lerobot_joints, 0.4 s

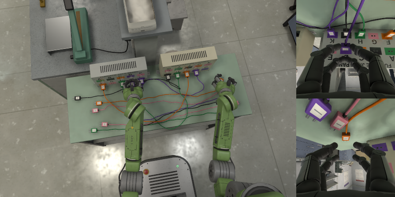R joints 16 -24 65 66 9 -72 -56, 599 -389 908, 64 -35 -68, 48 87 0, 37, tips 18 -26 146, 18 27 146, -18 26 146, -18 -26 147. L joints -12 -20 71 66 15 -83 -55, 639 113 974, 73 -1 -69, 1 100 0, 18, tips 19 16 147, 18 -18 147, -18 -6 146, -18 4 146. Torso joints 698. Base. Camera 280 91 2014, 25 -4 -97, -17 -99 0
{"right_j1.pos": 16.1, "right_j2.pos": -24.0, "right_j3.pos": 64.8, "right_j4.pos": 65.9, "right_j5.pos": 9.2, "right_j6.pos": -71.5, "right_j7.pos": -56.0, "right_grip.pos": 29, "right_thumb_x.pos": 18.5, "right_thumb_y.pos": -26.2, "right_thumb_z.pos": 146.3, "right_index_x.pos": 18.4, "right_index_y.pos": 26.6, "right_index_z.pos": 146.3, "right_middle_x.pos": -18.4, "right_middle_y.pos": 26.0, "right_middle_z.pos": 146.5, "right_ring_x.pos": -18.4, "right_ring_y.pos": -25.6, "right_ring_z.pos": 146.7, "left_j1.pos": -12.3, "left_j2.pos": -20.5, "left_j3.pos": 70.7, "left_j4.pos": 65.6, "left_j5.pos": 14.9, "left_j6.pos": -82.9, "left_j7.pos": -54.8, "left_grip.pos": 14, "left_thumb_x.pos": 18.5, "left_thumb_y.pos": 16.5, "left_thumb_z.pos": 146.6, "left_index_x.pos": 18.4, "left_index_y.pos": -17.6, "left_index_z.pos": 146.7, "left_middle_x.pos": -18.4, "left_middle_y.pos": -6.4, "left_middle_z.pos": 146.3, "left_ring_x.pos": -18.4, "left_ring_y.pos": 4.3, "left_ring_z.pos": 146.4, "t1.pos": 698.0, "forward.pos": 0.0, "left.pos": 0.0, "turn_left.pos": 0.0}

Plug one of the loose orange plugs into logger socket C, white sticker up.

{"right_j1.pos": 14.1, "right_j2.pos": -20.6, "right_j3.pos": 61.1, "right_j4.pos": 62.3, "right_j5.pos": 2.6, "right_j6.pos": -68.5, "right_j7.pos": -49.4, "right_grip.pos": 29, "right_thumb_x.pos": 18.4, "right_thumb_y.pos": -26.1, "right_thumb_z.pos": 146.3, "right_index_x.pos": 18.4, "right_index_y.pos": 26.7, "right_index_z.pos": 146.3, "right_middle_x.pos": -18.4, "right_middle_y.pos": 26.5, "right_middle_z.pos": 146.4, "right_ring_x.pos": -18.4, "right_ring_y.pos": -25.8, "right_ring_z.pos": 146.1, "left_j1.pos": -12.3, "left_j2.pos": -20.5, "left_j3.pos": 70.8, "left_j4.pos": 65.6, "left_j5.pos": 14.9, "left_j6.pos": -82.9, "left_j7.pos": -54.8, "left_grip.pos": 2, "left_thumb_x.pos": 18.5, "left_thumb_y.pos": 4.7, "left_thumb_z.pos": 142.3, "left_index_x.pos": 18.4, "left_index_y.pos": -0.4, "left_index_z.pos": 140.5, "left_middle_x.pos": -18.4, "left_middle_y.pos": 9.4, "left_middle_z.pos": 138.9, "left_ring_x.pos": -18.4, "left_ring_y.pos": -11.9, "left_ring_z.pos": 138.3, "t1.pos": 698.0, "forward.pos": 0.0, "left.pos": 0.0, "turn_left.pos": 0.0}
